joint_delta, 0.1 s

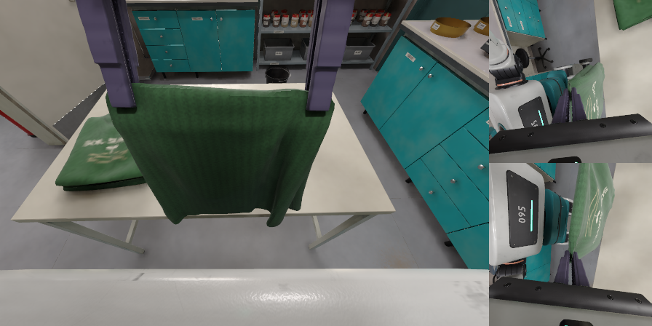R joints 124 21 -97 81 -31 113 -19, 326 -86 1214, -50 1 -87, 86 -2 -50, 7. L joints 129 28 -105 84 -30 115 -29, 331 142 1216, -50 1 -86, 86 -2 -50, 7. Torso joints 386. Base. Head 0 55. Camera 142 0 1344, 57 0 -82, 0 -100 0

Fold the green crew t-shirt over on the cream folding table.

R500500500500500500499499 L500500500500500500501499 B500500500
